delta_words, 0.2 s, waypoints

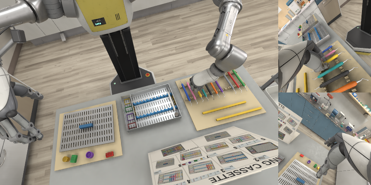R -328 327 136, 0 100 0, 21 0 -98, 104, tips 9 -10 133, 25 112 135, 7 113 135, -11 113 131. L 208 680 386, 9 100 3, 97 -10 22, 0, tips 17 -40 134, 17 -62 135, 7 -48 74, -11 -43 65. Base. Camera 721, -13 87 48, 99 15 0

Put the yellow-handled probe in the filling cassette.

R right 0 tipaway 0 L left 13 up 21 near 5t501495498i500505498m500500498r500499499 B500500500
